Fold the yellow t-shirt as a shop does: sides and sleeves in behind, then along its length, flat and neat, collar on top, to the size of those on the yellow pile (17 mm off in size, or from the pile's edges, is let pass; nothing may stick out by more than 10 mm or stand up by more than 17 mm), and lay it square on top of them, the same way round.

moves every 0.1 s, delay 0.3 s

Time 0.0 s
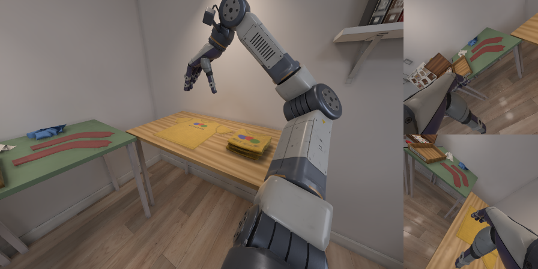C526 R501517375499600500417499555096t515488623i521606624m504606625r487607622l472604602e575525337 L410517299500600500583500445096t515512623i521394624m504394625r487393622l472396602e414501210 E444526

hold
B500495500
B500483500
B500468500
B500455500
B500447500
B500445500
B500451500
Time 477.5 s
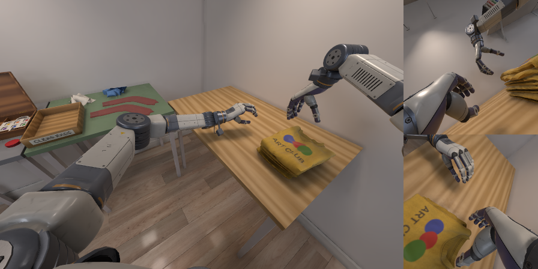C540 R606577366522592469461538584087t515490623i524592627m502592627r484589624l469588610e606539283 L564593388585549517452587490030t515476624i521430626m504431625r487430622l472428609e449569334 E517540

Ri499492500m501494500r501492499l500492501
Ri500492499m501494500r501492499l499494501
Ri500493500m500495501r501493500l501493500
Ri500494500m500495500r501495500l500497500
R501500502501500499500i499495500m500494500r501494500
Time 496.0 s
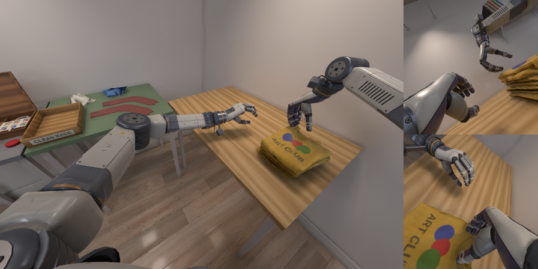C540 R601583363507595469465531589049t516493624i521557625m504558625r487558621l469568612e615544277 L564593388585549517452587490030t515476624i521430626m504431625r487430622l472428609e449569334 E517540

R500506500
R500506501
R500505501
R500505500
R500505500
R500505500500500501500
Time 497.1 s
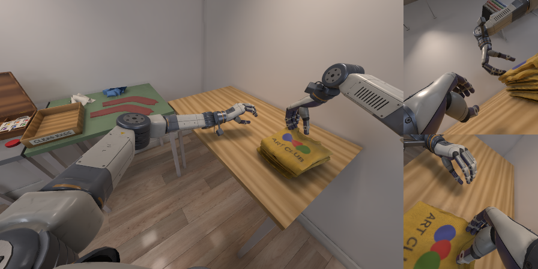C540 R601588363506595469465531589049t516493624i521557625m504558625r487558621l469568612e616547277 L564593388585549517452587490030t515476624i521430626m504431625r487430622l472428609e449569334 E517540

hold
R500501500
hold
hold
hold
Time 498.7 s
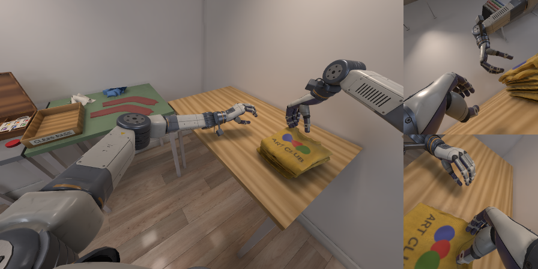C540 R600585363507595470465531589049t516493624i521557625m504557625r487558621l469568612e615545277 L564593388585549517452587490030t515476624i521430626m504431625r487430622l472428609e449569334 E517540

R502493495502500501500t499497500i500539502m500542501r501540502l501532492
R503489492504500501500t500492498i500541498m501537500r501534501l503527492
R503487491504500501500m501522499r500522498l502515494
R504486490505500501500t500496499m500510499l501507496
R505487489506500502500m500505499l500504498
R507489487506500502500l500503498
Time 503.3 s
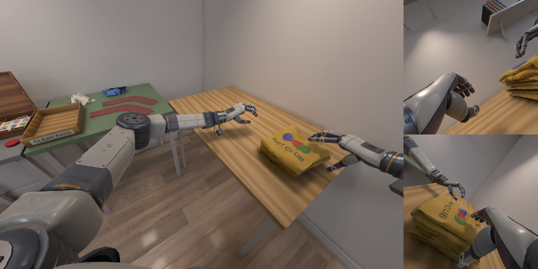C540 R610592330478584550467446577096t515488623i521605624m504606625r487607621l472601604e642561208 L564592388585549517452587490030t515476624i521430626m504431625r487430622l472428609e449568334 E517540

R498500502
R498500503
R498500503
R499500503
R499500503
R499500503
R498501503
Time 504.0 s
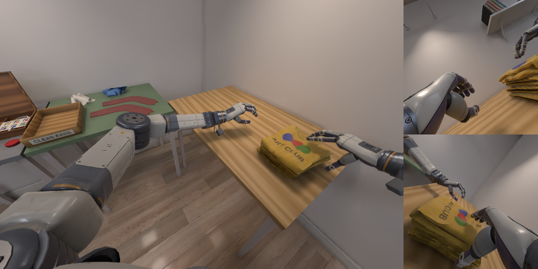C540 R610592331478584550467446577096t515488623i521605624m504606625r487607621l472601604e642561209 L564592388585549517452587490030t515476624i521430626m504431625r487430622l472428609e449568334 E517540

R498501502
R498500502
R498500503500500499500
R498500503
R498500503
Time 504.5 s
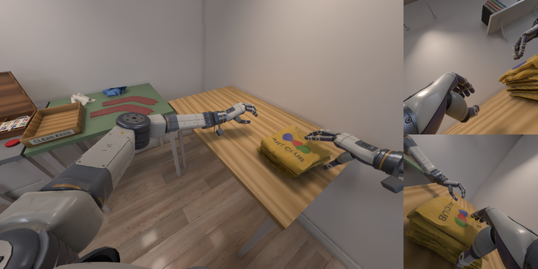C540 R609592333478584550467446577096t515488623i521605624m504606625r487607621l472601604e642561210 L564592388585549517452587490030t515476624i521430626m504431625r487430622l472428609e449568334 E517540

R499501503
R499501503
R498501502
hold
R500500500
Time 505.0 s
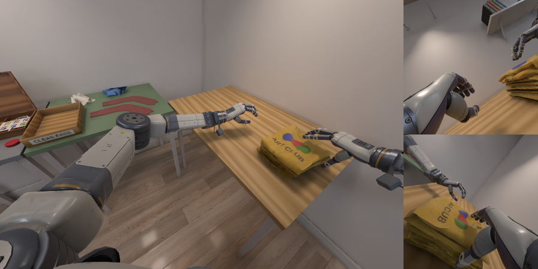C540 R608592334478584550466446577096t515488623i521605624m504606625r487607621l472601604e642561212 L564592388585549517452587490030t515476624i521430626m504431625r487430622l472428609e449568334 E517540

Rt501502501
R501500500
hold
hold
Rt500502501
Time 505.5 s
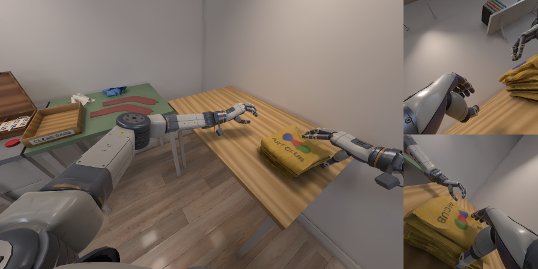C540 R608592335478584549466446577096t515487623i521605624m504606625r487607621l472601604e642562213 L564592388585549517452587490030t515476624i521430626m504431625r487430622l472428609e449568334 E517540

hold
R500500501
R500500502
R500500502
R501500503
R501500503
R500500503
R501500503
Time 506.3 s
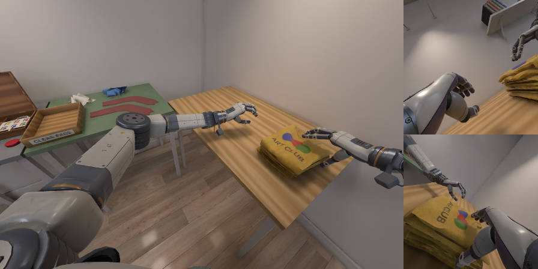C540 R608592335478584550466446577096t515488623i521605624m504606625r487607621l472601604e642562213 L564592388585549517452587490030t515476624i521430626m504431625r487430622l472428609e449568334 E517540

R501500503
R501500503
R501500503
hold
R500500502
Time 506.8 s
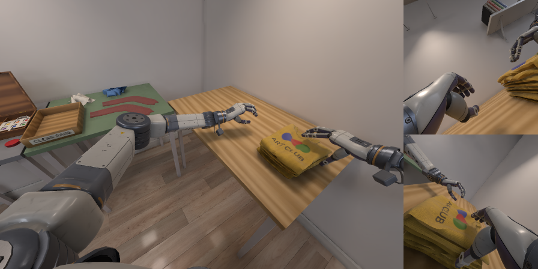C540 R608592337478584550466446577096t515488623i521605624m504606625r487607621l472601604e642562215 L564592388585549517452587490030t515476624i521430626m504431625r487430622l472428609e449568334 E517540

hold
hold
hold
hold
R500500500501500501500t499500500
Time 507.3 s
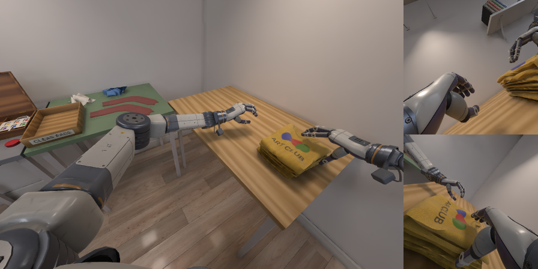C540 R609592338478584550466446577096t515488623i521605624m504606625r487607621l472601604e642562216 L564592388585549517452587490030t515476624i521430626m504431625r487430622l472428609e449568334 E517540

R501500501
R501500502
R501500502t500501500
R501500502
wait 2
R501500500500501500500
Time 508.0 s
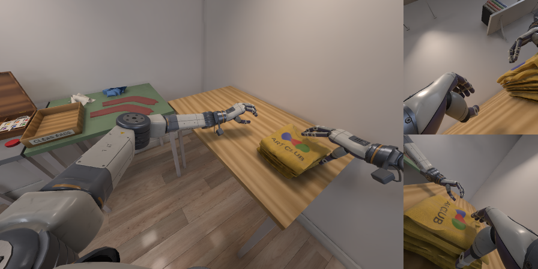C540 R609592338478584550467445577096t515487623i521605624m504606625r487607621l472601604e642563216 L564592388585549517452587490030t515476624i521430626m504431625r487430622l472428609e449568334 E517540

hold
hold
hold
Rt501500500
hold
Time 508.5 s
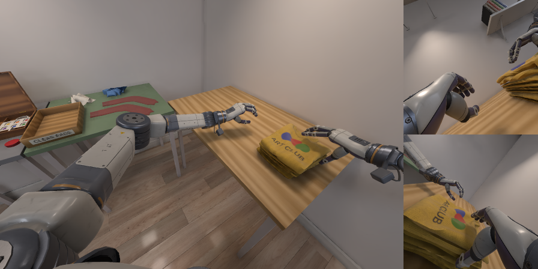C540 R609592339478584550467445577096t515488623i521605624m504606625r487607621l472602604e642563216 L564592388585549517452587490030t515476624i521430626m504431625r487430622l472428609e449568334 E517540

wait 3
R502500496t499500500
R503499492500499500500
R504498490
R504498490499500499500
R502495491
R500492493498500499500
R499489494498500499500
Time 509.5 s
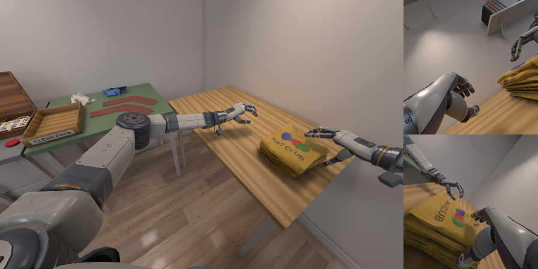C540 R611592335478584550467445577096t515488623i521605624m504606625r487607621l472602603e642562213 L564592388585549517452587490030t515476624i521430626m504431625r487430622l472428609e449568334 E517540

R497487495497500499500
R496485495497500498500
R496484496497500498500
R496486497497500499500
R496489498497500499500
